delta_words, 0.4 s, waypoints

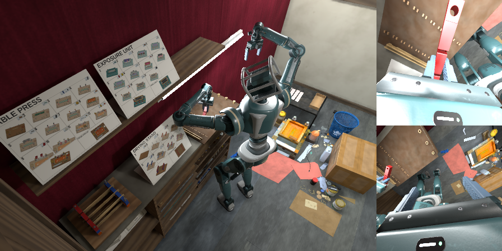R 455 932 1520, 0 100 0, 84 0 54, 110. L 117 1245 1283, 1 100 -1, 97 -1 -26, 19. Base. Camera 1430, -1 74 67, 100 1 0

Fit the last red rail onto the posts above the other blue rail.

R right 0 tipaway 0 L left 35 up 35 near 86 tipnear 1 ccw 7 close 19 B500501500
